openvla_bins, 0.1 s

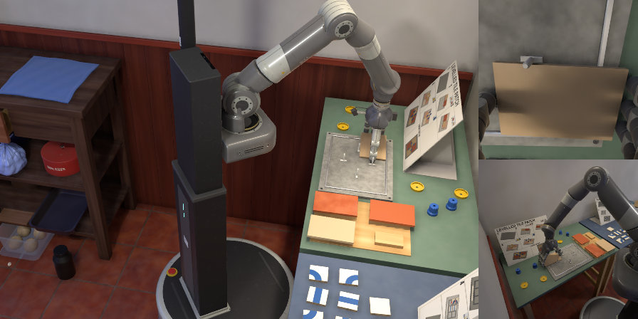R 517 -63 2241, 0 76 65, 21 -63 75, 150, tips 0 -87 176, 30 86 179, 0 86 179, -30 86 179. Base. Camera 1390, 1 -78 -63

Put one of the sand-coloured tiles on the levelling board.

128 127 127 124 127 129 249 128 128 128 128 128 128 128 128 128 128 128 128 128 128 128
